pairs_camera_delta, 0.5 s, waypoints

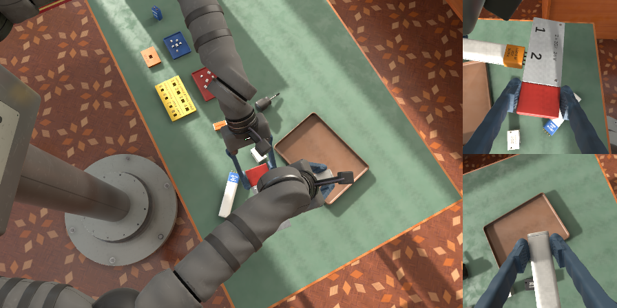R 219 58 851, 51 -5 86, 36 92 -16, 30. L 67 54 857, 27 73 63, -93 36 -2, 54. Camera 1055, -1 -25 -97

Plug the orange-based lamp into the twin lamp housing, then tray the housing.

R: position x=-10 y=+4 z=+3 rotation rx=-0.4 ry=-0.9 rz=+0.3 grip=-10 | L: position x=+10 y=-7 z=-2 rotation rx=+0.0 ry=+0.6 rz=-5.0 grip=-10
